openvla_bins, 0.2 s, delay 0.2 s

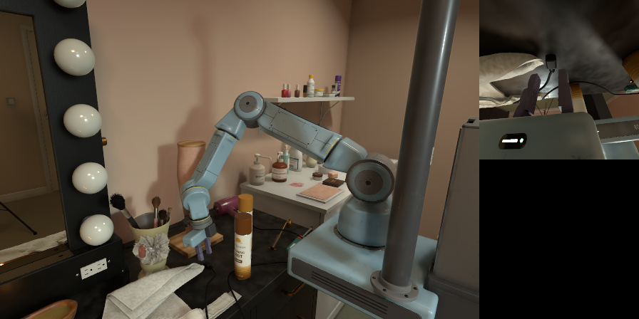R -105 299 888, 18 97 18, 51 -25 82, 31. Base. Camera 555, 1 -97 -24

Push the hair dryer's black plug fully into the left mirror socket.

128 129 128 127 127 128 108 128 128 128
